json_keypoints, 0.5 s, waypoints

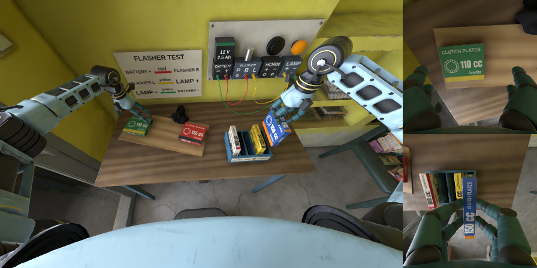R 430 -320 239, 0 0 -100, 0 -100 0, 15, tips 18 -16 130, 19 15 130, -19 15 131, -19 -16 131. L 593 300 114, 5 -3 -100, -34 -94 1, 112, tips 19 78 124, 19 -78 124, -19 -77 124, -19 77 124. Base. Head -4 56. Camera 125 -5 619, 55 -3 -83, -6 -100 0
{"right": {"points": [430.2, -320.4, 358.6, 430.3, -302.7, 238.7, 430.2, -337.7, 238.6], "thumb": [18.5, -16.1, 129.9], "index": [18.6, 15.1, 130.4], "middle": [-18.6, 14.8, 131.0], "ring": [-18.6, -16.4, 130.9]}, "left": {"points": [586.4, 303.7, 233.3, 570.6, 237.7, 114.4, 614.8, 361.7, 112.7], "thumb": [18.5, 77.6, 124.1], "index": [18.6, -77.5, 123.5], "middle": [-18.6, -77.3, 123.8], "ring": [-18.6, 77.4, 123.7]}, "base": [0.0, 0.0, 0.000], "head": [-0.062, 0.982]}

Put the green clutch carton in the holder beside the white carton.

{"right": {"points": [429.7, -320.9, 358.8, 429.8, -310.6, 238.9, 429.7, -330.6, 238.8], "thumb": [18.5, 9.0, 116.8], "index": [18.6, -22.8, 104.5], "middle": [-18.6, -24.2, 103.6], "ring": [-18.6, 23.3, 104.5]}, "left": {"points": [599.0, 319.5, 199.7, 583.2, 255.8, 79.6, 614.9, 383.7, 79.9], "thumb": [18.5, 77.6, 123.7], "index": [18.6, -77.1, 123.9], "middle": [-18.6, -77.4, 124.3], "ring": [-18.6, 77.0, 124.1]}, "base": [0.0, -0.1, 0.000], "head": [-0.061, 0.980]}
